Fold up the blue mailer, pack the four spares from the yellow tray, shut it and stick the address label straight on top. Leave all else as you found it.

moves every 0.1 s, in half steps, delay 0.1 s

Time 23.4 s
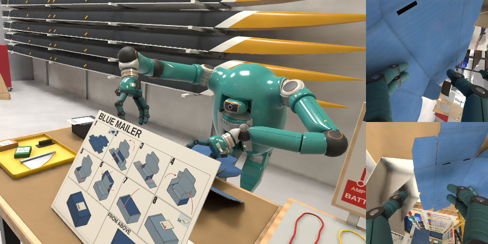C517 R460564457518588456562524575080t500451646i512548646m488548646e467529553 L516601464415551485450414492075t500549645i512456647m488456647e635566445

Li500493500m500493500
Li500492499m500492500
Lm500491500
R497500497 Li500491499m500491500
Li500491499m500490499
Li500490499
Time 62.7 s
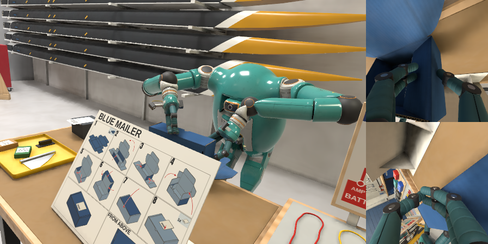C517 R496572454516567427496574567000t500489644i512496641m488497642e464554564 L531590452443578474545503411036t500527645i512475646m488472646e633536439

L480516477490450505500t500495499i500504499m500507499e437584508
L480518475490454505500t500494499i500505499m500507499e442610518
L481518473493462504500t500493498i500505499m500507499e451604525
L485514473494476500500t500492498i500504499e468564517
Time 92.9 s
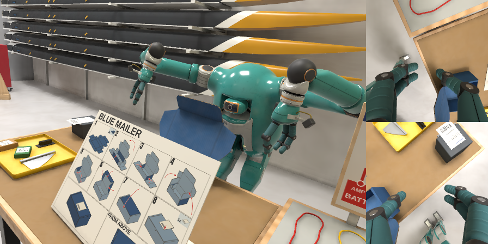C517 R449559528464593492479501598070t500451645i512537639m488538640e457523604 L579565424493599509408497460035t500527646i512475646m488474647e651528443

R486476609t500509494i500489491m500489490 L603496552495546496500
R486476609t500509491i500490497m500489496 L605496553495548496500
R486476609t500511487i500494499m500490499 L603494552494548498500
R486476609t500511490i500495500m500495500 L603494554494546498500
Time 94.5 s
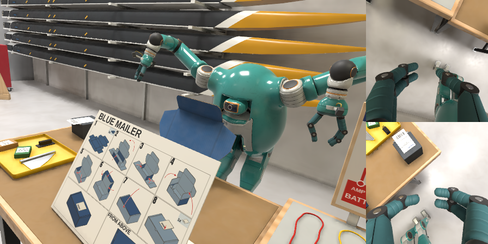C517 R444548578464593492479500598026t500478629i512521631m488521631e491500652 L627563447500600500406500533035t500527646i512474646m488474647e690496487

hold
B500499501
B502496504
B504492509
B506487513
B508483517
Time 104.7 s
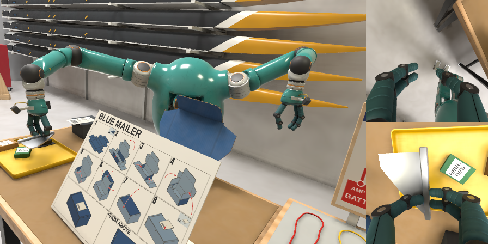C517 R373590469510599493418512556008t500486628i512511631m488511630e374521546 L607563478500600500402500479035t500527646i512474646m488474647e640496545

R500462500
R500488500
hold
hold
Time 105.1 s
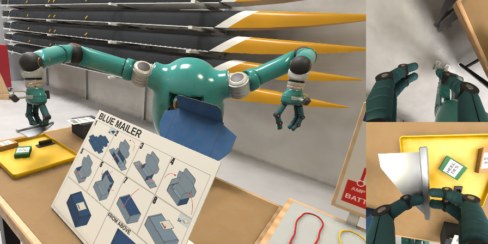C517 R373583469510599493418512557008t500486628i512511631m488511630e374520546 L607563478500600500402500479035t500527646i512474646m488474647e640496545

hold
hold
R502500501
Rt500507498i500492496m500493498
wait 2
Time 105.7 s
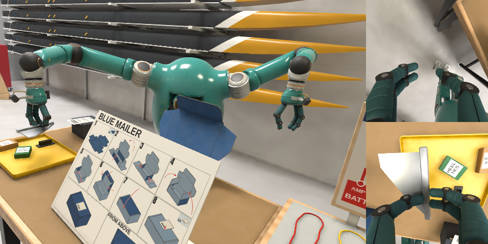C517 R373583469510599493418512556007t500486629i512511631m488511631e374520546 L607563478500600500402500479035t500527646i512474646m488474647e640496545

hold
R551498497501502502500
R602496493503502505500
R622494491505504506500
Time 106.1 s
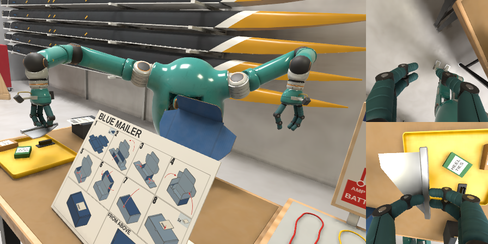C517 R380583468509599494419511557007t500486629i512511631m488511631e374520546 L607563478500600500402500479035t500527646i512474646m488474647e640496545

R622492491505504506500
R620494490503504505500e510508453
R619494492503504505500
R622494491503504503500
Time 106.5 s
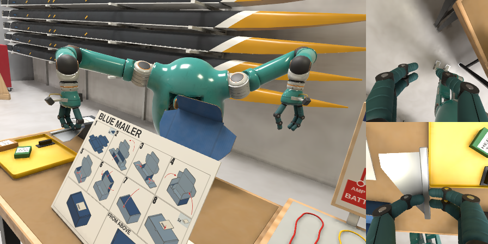C517 R409582465504600496420505560007t500486629i512511631m488511631e376522535 L607563478500600500402500479035t500527646i512474646m488474647e640496544

R620496490503504503500
R617496492503504503500
R619496492502504501500
R620496490500504500500
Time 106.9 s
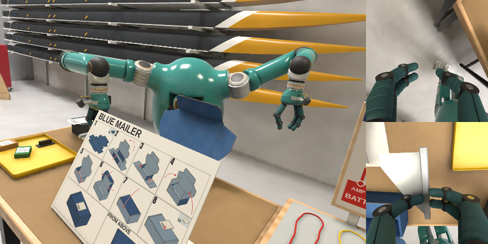C517 R432581463502600499422502562007t500486629i512511631m488511631e381526522 L607563478500600500402500479035t500527646i512474646m488474647e640496544

R619496492499506498500e555512421
R619498492e560506424
R619500492497504495500e566508428
R619500492495504494500e570508433
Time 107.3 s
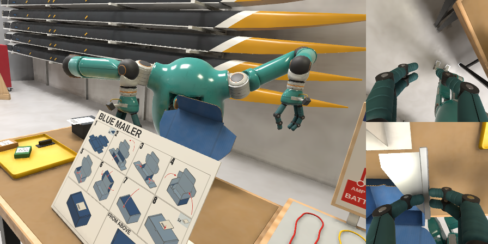C517 R458581460502600498424503565007t500486629i512511631m488511631e393529504 L607563478500600500402500479035t500527646i512474646m488474647e640496544

R617500492495504494500
R617498492495504494500
R617502493495504494500t500507496m500493496
R609508493495504494500
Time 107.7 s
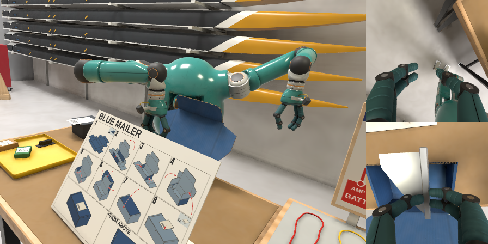C517 R484581458506600494426508567007t500486629i512511631m488511631e410531489 L607563478500600500402500479035t500527646i512474646m488474647e640496544

R596520493495504494500
R562540496
R530562499
R508580500499500498500
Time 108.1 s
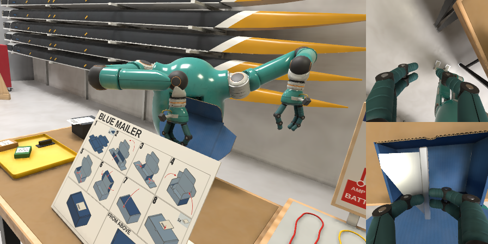C517 R502588456508599492428511569007t500486629i512511631m488511631e425534481 L608563478500600500402500479035t500527646i512474646m488474647e640496544

R500586500
R500588500
R500582500t500505497i500495497m500495497
R499566502t500502499i500498499m500498499
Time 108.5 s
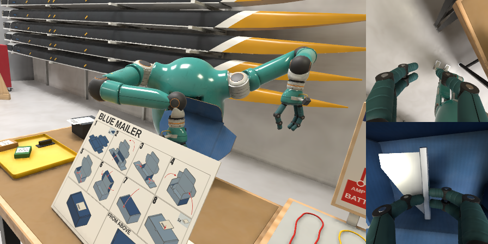C517 R502607456509599492428512569007t500486629i512511631m488511631e426545482 L607563478500600500402500479035t500527646i512474646m488474647e640496544

R500544500t500499500i500501500m500501500
R500522500t500498500i500502500m500502500
Rt500497500i500504500m500503500
Rt500496500i500505500m500505500
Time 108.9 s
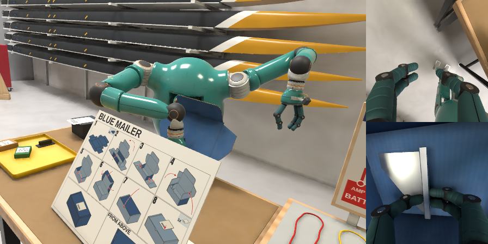C517 R502614456509599491428513568011t500484629i512513631m488513631e426551483 L607563478500600500402500479035t500527646i512474646m488474647e640496545

Rt500492501i500509500m500509500
R498496499t500492501i500509500m500510500
R498482499t500493501i500508500m500509500
R500448500t500499500i500503500m500504500e498464493
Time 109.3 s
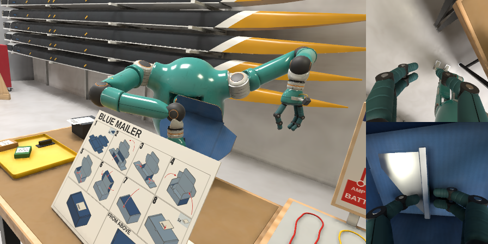C517 R502614456509599491428512568026t500477630i512521631m488521631e426551483 L607563478500600500402500479035t500527646i512474646m488474647e640496544

R500418500t500502500i500499500m500499500
R500404500t500503500m500497500
R500400500i500498500
R500402500
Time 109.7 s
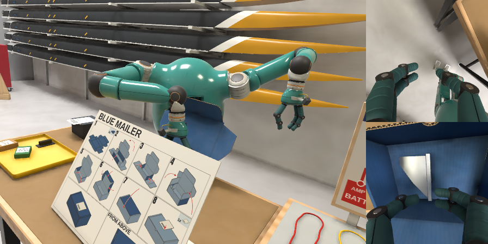C517 R502596456509599491428513568026t500478630i512521631m488521631e425541482 L607563478500600500402500479035t500527646i512474646m488474647e640497545

R500410500i500499500
R500444500
hold
hold
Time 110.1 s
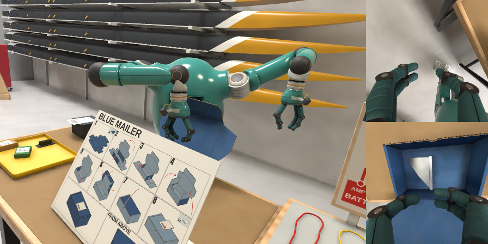C517 R502581456509599491428513568024t500479630i512520630m488520631e426532481 L607563478500600500402500479035t500527646i512474646m488474647e640497545

hold
Rt500498502i500502502m500502502
Rt500487511i500513511m500513511
Rt500469517i500533517m500532517
Rt500456514i500542514m500541514
Rt500463506i500536506m500536506
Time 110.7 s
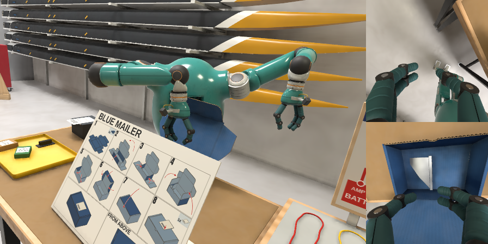C517 R502581456509599491428513568050t500466641i512533642m488534642e426532481 L607563478500600500402500479035t500527646i512474646m488474647e640497545

Rt500476499m500521500
Rt500488497i500513498m500513498
hold
Rt500498499
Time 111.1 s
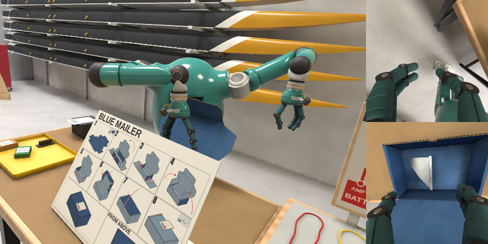C517 R502581456509599491428513568126t500426646i512571647m488571647e426532481 L607563478500600500402500479035t500527646i512474646m488474647e640497545

R474500503502510501500t500509500i500491500m500492500
R427500505504528501500t500513500i500488500m500489500
R393500507506540502500t500512500i500489500m500489500
R383498507506544502500t500509499i500490499m500490499
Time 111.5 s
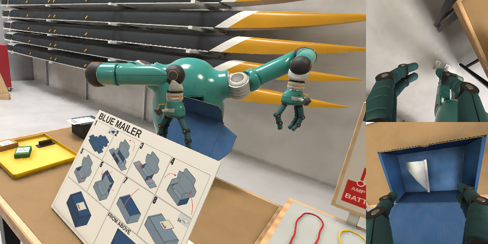C517 R492581457507599492438511578111t500435646i512563647m488564647e415532486 L608563478500600500402500479035t500527646i512474646m488474647e640497545

R385500507506544502500t500506499i500490499m500490499
R387500508505544504500t500505500i500489500m500490500e419486559
R387500508507542504500t500506500i500488500m500489500e427484562
R384500509508542502500t500507500i500488500m500488500e432486567
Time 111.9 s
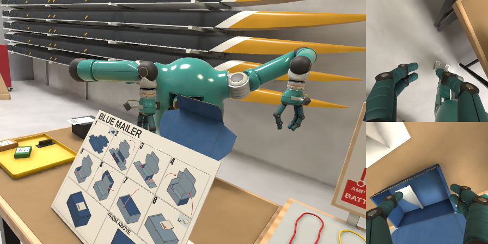C517 R467581459504600494467507594091t500443645i512551647m488552647e397529499 L607563478500600500402500479035t500527646i512474646m488474647e640497545

R384500509506544502500t500508500i500495500m500489500e437488571
R387500508506544502500t500508500i500495500m500495500e443484573
R387502508506544502500t500508500m500497500
R385502507503542503500t500497500i500499500
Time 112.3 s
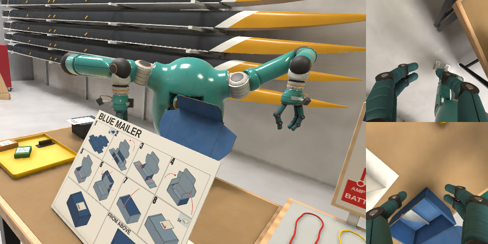C517 R442581462502600498499502600072t500452645i512543647m488541647e384526515 L607563478500600500402500479035t500527646i512474646m488474647e640497545

R385502507503542503500t500501501i500496500m500495500
R385504507504544501500t500501500i500498500m500499500
R387506508502544501500t500505500
R387506508502542501500t500504500
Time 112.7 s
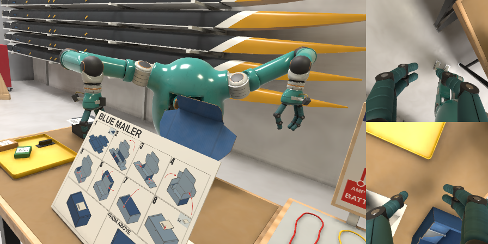C517 R420582464500600499528500596069t500453646i512540647m488539647e379524527 L607563478500600500402500479035t500527646i512474646m488474647e640497545

R386508510502542501500t500501500
R384508509499544502500t500506499i500495499m500496499
R385508507499544502500t500502500i500501500m500501500
R385508507500544500500t500502500i500501500m500501500
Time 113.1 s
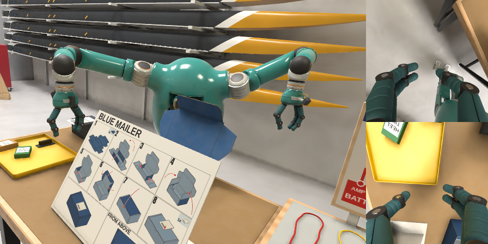C517 R392583467500600500561500580062t500459645i512538646m488538646e375521540 L607563478500600500402500479035t500527646i512474646m488474647e640497545

R386508510500542500500
R386508510499542502500
R385508507499544502500e499500502
R385508507499544502500e500504492
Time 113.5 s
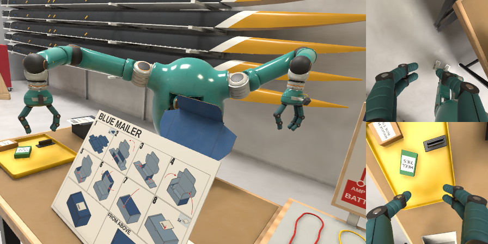C517 R367585470501600500583500556063t500459646i512540646m488540647e375521543 L607563478500600500402500479035t500527646i512474646m488474647e640496545

R412506507499532502500e500506492
R459504504502516501500e502504494
hold
R502500499499500502500
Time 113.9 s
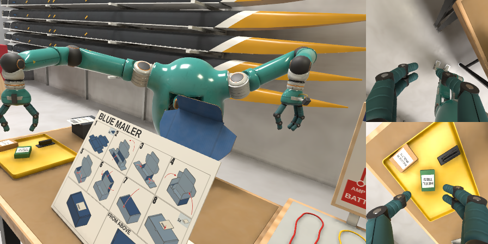C517 R352586471501600500592499539063t500459646i512540646m488540647e375522541 L607563478500600500402500479035t500527646i512474646m488474647e640496545

hold
hold
R502538501
R506574502
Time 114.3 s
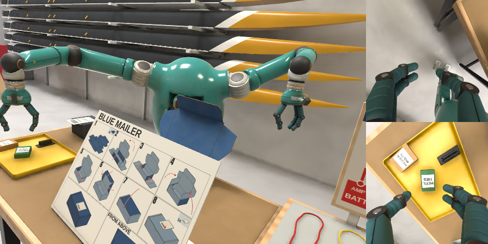C517 R352586471500600500592500539063t500459646i512540646m488540647e375523541 L607563478500600500402500479035t500527646i512474646m488474647e640496544

R508588502500502500500
R506582502
R504568501
R502548501
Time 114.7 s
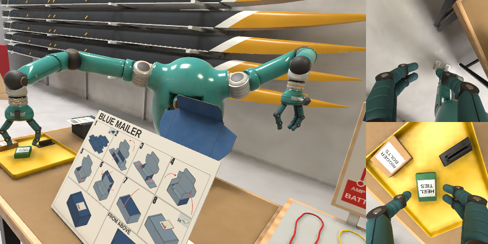C517 R353603471500600500593500538063t500459646i512540646m488540647e374527540 L607563478500600500402500479035t500527646i512474646m488474647e640496544

R500526500
hold
R500500500
Rt500504500i500496500m500496500
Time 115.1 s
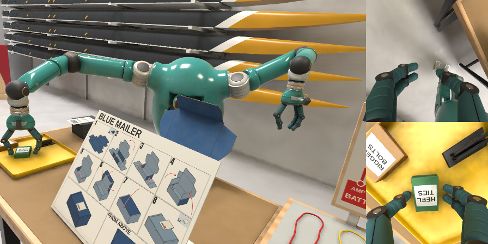C517 R353610471500600500593500538063t500459646i512540646m488540647e374529539 L607563478500600500402500479035t500527646i512474646m488474647e640496544

Rt500505500i500495500m500495500
Rt500505500i500495500m500495500
Rt500505500i500495500m500495500
Rt500505500i500495500m500495500
Rt500505500i500495500m500495500
